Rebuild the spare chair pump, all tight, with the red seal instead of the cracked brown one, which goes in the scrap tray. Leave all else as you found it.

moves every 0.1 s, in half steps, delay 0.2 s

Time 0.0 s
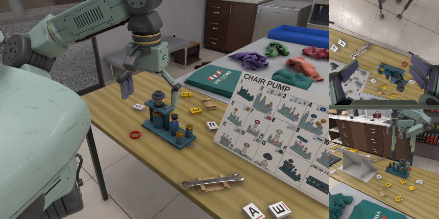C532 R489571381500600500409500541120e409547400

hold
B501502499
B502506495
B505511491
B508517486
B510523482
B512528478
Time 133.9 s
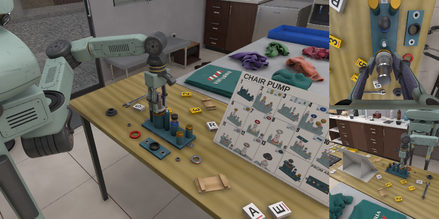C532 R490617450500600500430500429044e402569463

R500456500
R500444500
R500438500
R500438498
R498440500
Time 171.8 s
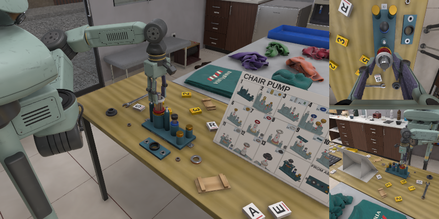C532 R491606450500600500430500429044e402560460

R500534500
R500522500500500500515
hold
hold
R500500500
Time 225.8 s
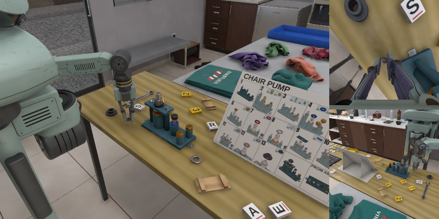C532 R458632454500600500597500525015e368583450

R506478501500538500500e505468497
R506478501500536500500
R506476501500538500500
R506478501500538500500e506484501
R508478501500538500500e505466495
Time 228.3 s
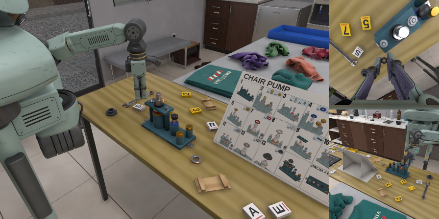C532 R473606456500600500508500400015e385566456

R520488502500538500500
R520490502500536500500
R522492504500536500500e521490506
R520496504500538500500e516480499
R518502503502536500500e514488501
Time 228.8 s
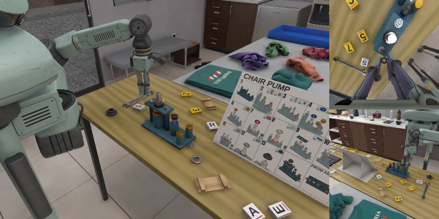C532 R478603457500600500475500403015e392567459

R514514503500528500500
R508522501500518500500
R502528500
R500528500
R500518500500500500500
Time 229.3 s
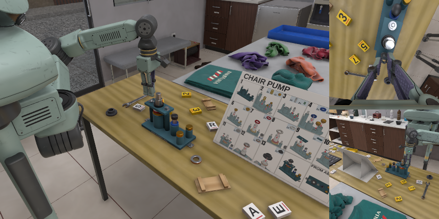C532 R483605458500600500449500414015e395567460

hold
hold
hold
R500502500
R500506500
R500510500
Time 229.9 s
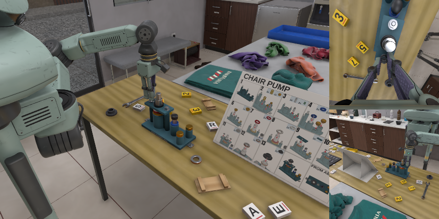C532 R483609458500600500448500415015e395568461

R500510500500508500500
R498506500500546500500e496502499
R498502500500586500500e498502500
R500502500500608500500e496494497
R500502500500614500500e502500500
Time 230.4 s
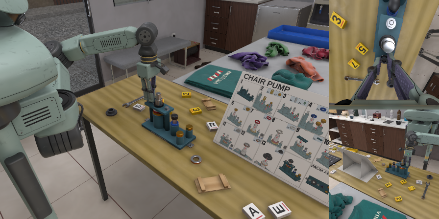C532 R483610458500600500437500422015e395569461

R500502498500614500500e500498500
R500502498500614500500e504506503
R500502498500614500500e502500500
R502502498500612500500e502500500
R502502500500612500500e500494498
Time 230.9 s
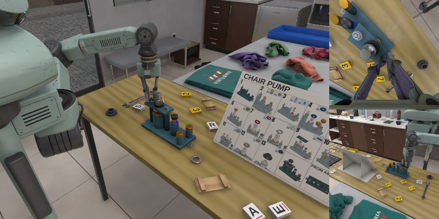C532 R483611458500600500400500501015e394569461

R502502500500612500500
R502502500500614500500
R500502502500606500500e512538514
R500498500500566500500e501512504
R500494500e499488496
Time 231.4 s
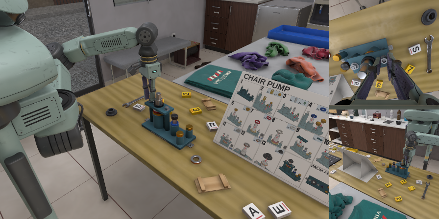C532 R483611458500600500449500586015e396573463

R500492500500504500500e497486495
hold
hold
R500500500
hold
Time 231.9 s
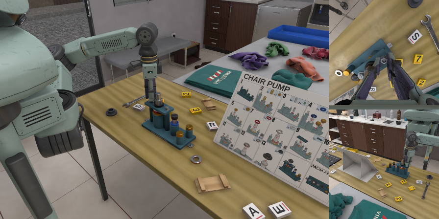C532 R483611458500600500487500599015e396573463

hold
hold
R500496500500454500510
R500494500500410500506
R500494500500390500500e488448477
R500498500500386500500
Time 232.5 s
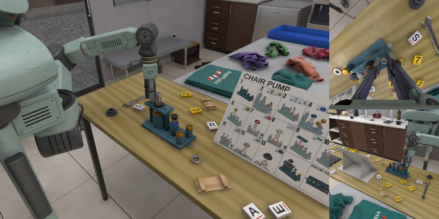C532 R483611458500600500474500597016e395572462

R498502500500388500500
R498502500500388500500e494476487
R500502500500390500500e499492496
R500502500500388500500e500502502
R500500500500388500500e500504502
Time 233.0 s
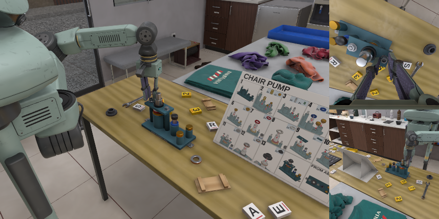C532 R482610458500600500405500530021e393561457

R500500500500386500500e498500500
R500502500500386500500e500506502
R500502500500404500491e498500500
R500502500500478500500
R500500500500560500500
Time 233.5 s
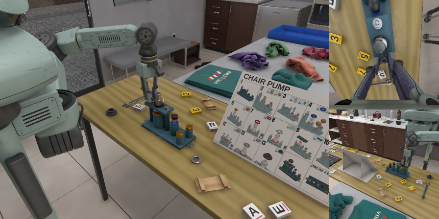C532 R483610458500600500425500434021e393561457

R500500500500604500500
R500500500500614500500
R500500498500616500500e504520509
R500500498500612500500e500500500
R500500498500610500500e498494498
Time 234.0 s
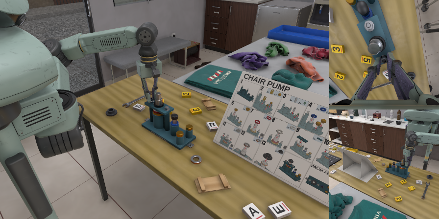C532 R483611458500600500408500461015e395569461

R500500500500612500500e500504502
R498500500500612500500e500500500
R498500500500612502500
R498500500500614502500e506524509
R498500500500598500510e500502500
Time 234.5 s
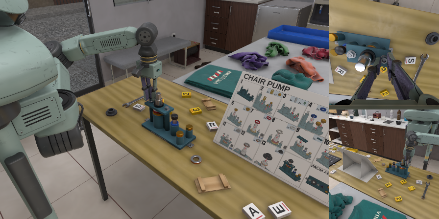C532 R483611458500600501419500558015e394570461

R498500500500522500506
R498500500500438500500e491458482
R502500500500394500500
R500500500500388500500
R500500500500388500500e495468485
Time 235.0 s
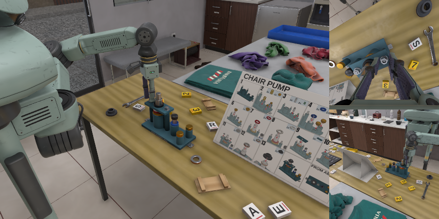C532 R482611458500600500457500590026e394568460

R500500500498386500500e496480489
R502500500500386498500e498500500
R500500500500386500500e498500500
R500500500500388500500e500502502
R500500500500386500500e500504502
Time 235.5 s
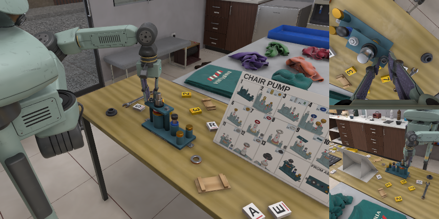C532 R483611458500600500400500509021e393561457

R500500500500390500500e500500500
R500500500500400500491e501512506
R500498500500478500500e505536517
R500500500500562500500
R500502500500604500500e507542518
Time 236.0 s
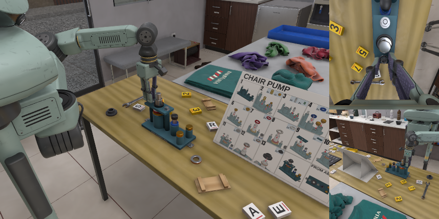C532 R483611458500600500437500422021e393562458

R500502500500612500500e503514507
R500502500500616500500e501510504
R500502500500612500500e500502500
R500502500500612500500e502506502
R500502500500612500500e500500500
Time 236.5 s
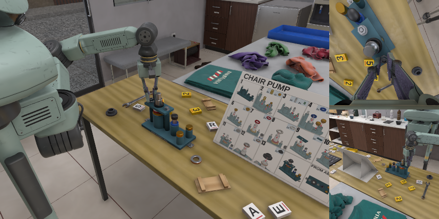C532 R483611458500600500400500491015e394569461

R500502500500612500500e499490496
R500502500500612500500e500496498
R500502500500612500500
R500502500500598500510
R500502500500522500506
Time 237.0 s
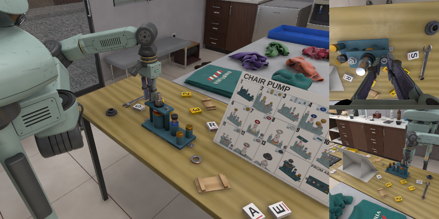C532 R483611458500600500433500574015e394569461

R500502500500438500500e492470488
R498498500500396500500
R498498500500388500500
R500500500500386500500
R502500500500386500500e497468485
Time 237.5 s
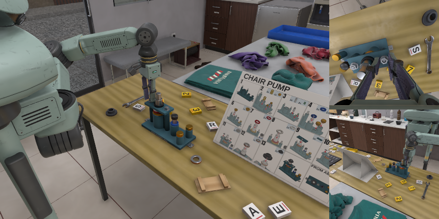C532 R483611458500600500440500580022e394568460

R500498500500388500500e498480489
R500500500500388500500e498500500
R500500500500388500500e498500500
R500500500500388500500e500504502
R500500500500388500500e498496498
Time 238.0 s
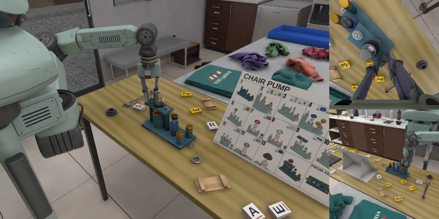C532 R482611458500600500401500489022e393561457

R500500500500402500491e500504502
R500500500500480500500
R500500500500562500500
R500500500500606500500
R500500500500612500500e506530513
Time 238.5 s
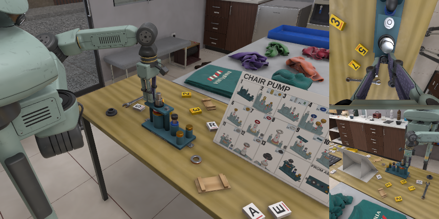C532 R482611458500600500436500423018e393563458

R500500500500612500500e503516507
R500500500500610500500e500504502
R500500500500612500500e500504502
R500500500500614500500e497490495
R500500500500612500500e500502500
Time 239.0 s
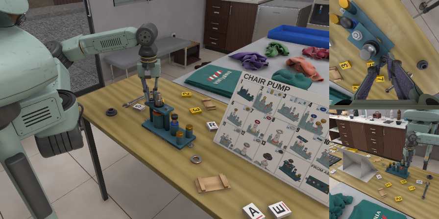C532 R483611458500600500400500500015e395570461

R500500500500612500500e500496498
R498500500500612500500e502506502
R498500500500604500500
R498500500500568500500
hold
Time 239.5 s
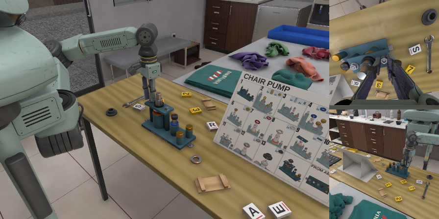C532 R483611458500600500458500591015e394570461

hold
hold
R500500500500454502506
R500500500500408502500
R498500500500390500500e488448477
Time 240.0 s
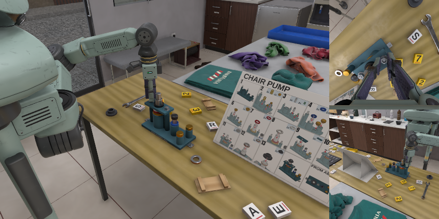C532 R483611458500600500487500599015e395573462

R500500500500390500500
R500498500500388500500
R500500500500388500500e496484491
R500500500500388498500e497494495
R500500500500386498500e498502500
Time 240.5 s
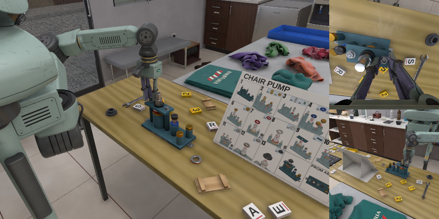C532 R483611458499600500418499557022e393561457

R500500500500386500500e500502502
R500500500500386500500e502500500
R500500500500388500500e502504502
R500500500500404500491
R500500500500480500500e501512506
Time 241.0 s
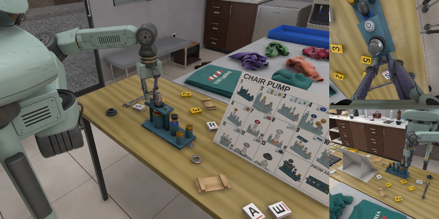C532 R483611458500600500413500450022e393561457

R500500500500560500500
R500502500500604500500
R500502500500612500500
R500502500500614500500e505518507
R500502500500612500500e500502500
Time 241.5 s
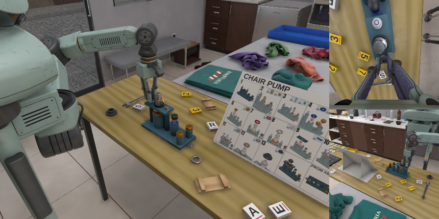C532 R483611458500600500413500451015e394567460

R500502498500612500500e498496498
R500502500500614502500e502504502
R500502500500614502500e500498500
R500502500500612500500
R498502500500614500500e506530511
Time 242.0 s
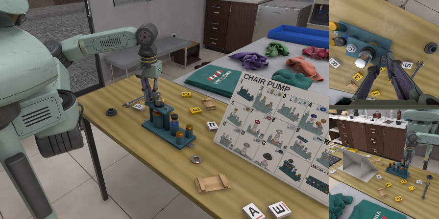C532 R483611458500600500414500551015e395570461

R498502500500598500506e502506502
R498502500500522500500e492472488
R498500500500438500500
R500498500500396500500
R502500500500390500500e492448476
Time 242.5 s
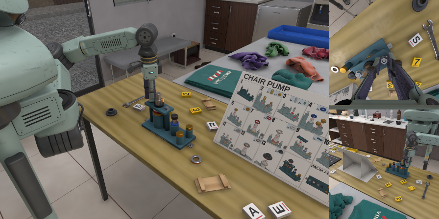C532 R483611458500600500472500596019e394570461

R502500500500388500500e496472487
R500498500500386500500e498484491
R500500500500390500500e498500500
R500500500500388500500e498496498
R500500500500386498500e498504502
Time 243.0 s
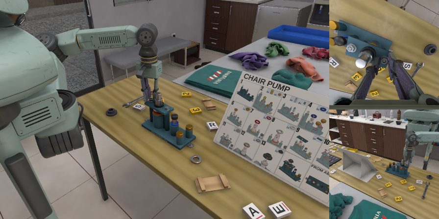C532 R483611458500600500404500529021e393561457

R500500500500386500500e500504502
R500500500500388500500e500500500
R500500500500402500491e501512506
R500500500500476500500
R500502500500562500500
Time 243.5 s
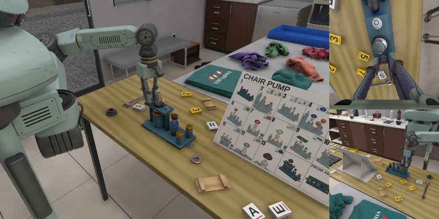C532 R483611458500600500425500434021e393561457

R500502500500604500500
R500502500500612500500e504524509
R500502500500616500500e501512504
R500502500500616500500e500500500
R500502500500614500500e502504502
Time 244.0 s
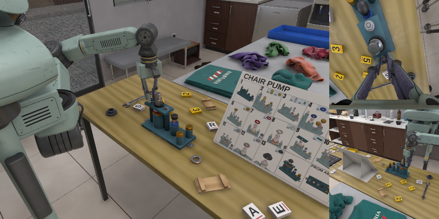C532 R483611458500600500405500470015e394569461

R500502500500610500500e500496498
R500502500500612500500e499492496
R500502500500612500500e500500500
R500502500500612500500
R500502500500598500510
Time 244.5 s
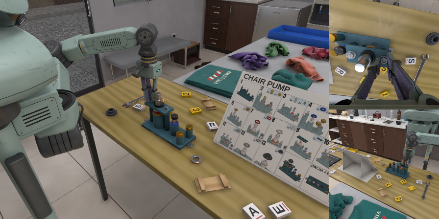C532 R483611458500600500419500559015e394569461

R500500500500524500506
R500500500500438500500e492466486
R500500500500394500500
R500500500500386500500
R500500500500390500500
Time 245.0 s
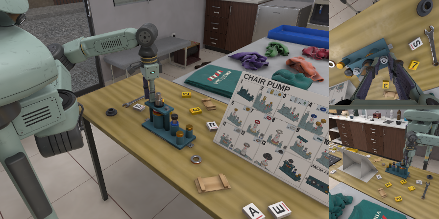C532 R483611458500600500457500590022e395571462

R500498500500388500500e495468485
R500498500500388500500e496482491
R500500500500386500500e500502500
R500500500500386500500e500502500
R500500500500388500500e500504502
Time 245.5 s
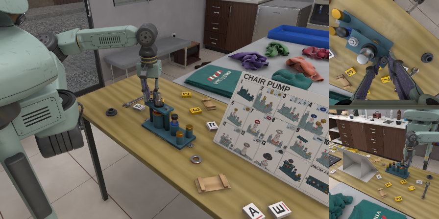C532 R483611458500600500401500510022e393561457

R500500500500386500500e498494498
R500502500500402500491e500504502
R500500500500478500500
R500500500500562500500
R500500500500602500500
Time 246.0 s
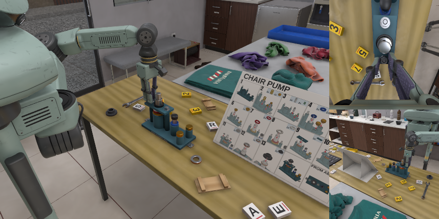C532 R483611458500600500437500422021e393561457

R500500500500610500500e506530513
R500500500500614500500e503516507
R500500500500612500500e500504502
R500500500500612500500e500504502
R500500500500612500500e496494497
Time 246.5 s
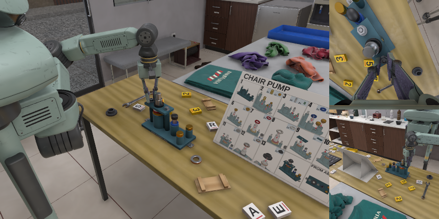C532 R483611458500600500400500491015e395570461

R500500500500612500500e500502500
R500500500500612500500e500506502
R500500500500610500500e502506502
R500500500500606500500
R500500500500566500500
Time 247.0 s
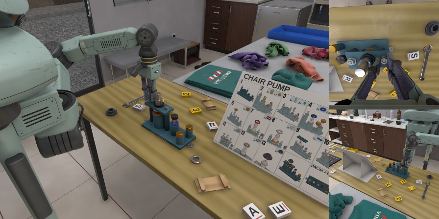C532 R483611458500600500440500580015e395570461

R500500500500524500500
hold
hold
R500500500500454500506
R500498500500408500500e489458484
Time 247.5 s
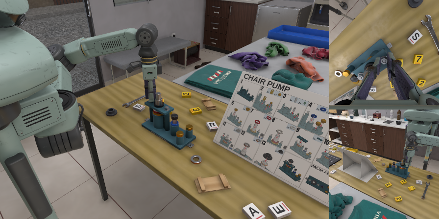C532 R483611458500600500487500599015e395573463

R500498500500388500500
R500498500500388500500
R500500500500390500500
R500500502500390500500e496478489
R500500500500386498500e498502500
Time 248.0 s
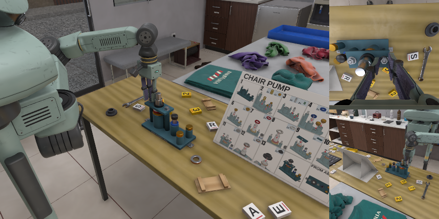C532 R483611457500600500424500565021e394564459

R500500500500388500500e498500500
R500500500500388500500e498496498
R500500500500388500500e499492496
R500500500500388500500e500504502
R500500500500404500491e500500500
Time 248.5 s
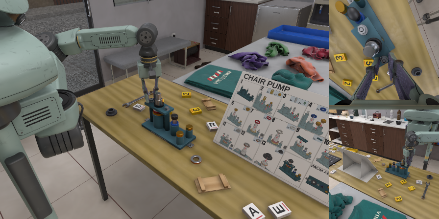C532 R483611458500600500405500469021e393561457

R500500500500478500500
R500500500500560500500
R500500498500604500500
R500500498500614500500
R500500500500612500500e502520509
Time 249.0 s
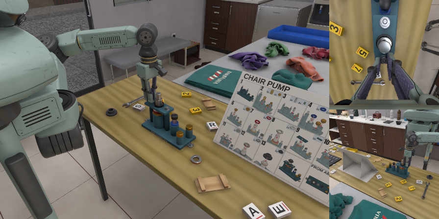C532 R483611458500600500424500435016e393564459

R500500500498614500500e501510504
R498500500500614500500e498498498
R500500500500612500500e500496498
R500500500500612500500e498494498
R500500500500612500500
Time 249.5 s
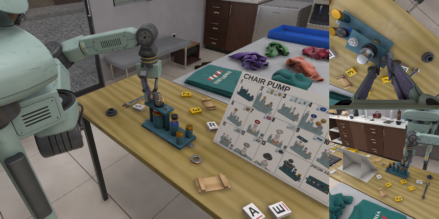C532 R483611458500600500402500522015e394570461

R500500500500612500500e512530512
R500500500500598500506e507520507
R500500500500524500500
R500500500500438500500e490464486
R500500500500396500500
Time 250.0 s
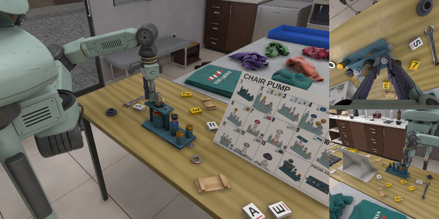C532 R483611457500600500474500597015e396574463

R500500500502386500500
R500500500500388500500
R500500500500390500500e494474487
R500500500500388498500e495490493
R500500500500388500500e498500500
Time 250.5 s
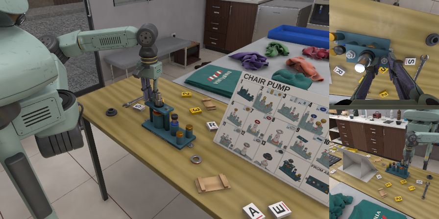C532 R483611458499600500413499549021e393563458

R500500500500386500500e498494498
R500500500500388500500e498498500
R500500500500388500500e500504502
R500500500500404500491e500506502
R500500500500478500500
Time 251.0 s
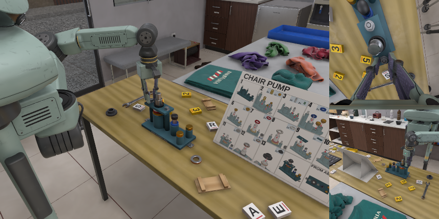C532 R483611457500600500413500450021e393561457

R500500500500560500500
R500500500500602500500
R500500500500612500500e509540518
R500500500500612500500e503514507
R500500500500612500500e502506502
